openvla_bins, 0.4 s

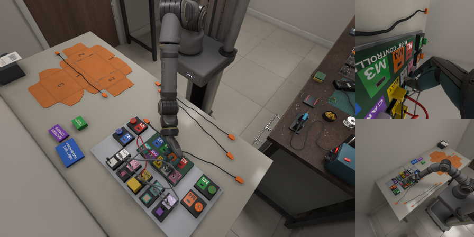R -41 177 671, -51 85 15, 79 53 -32, 3, tips 15 29 105, 13 49 106, 6 38 53. Base. Camera 696, 5 -57 -82

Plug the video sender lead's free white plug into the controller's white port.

128 125 123 128 128 128 0 128 128 128 128 128 128 128 128 128 128 128 128
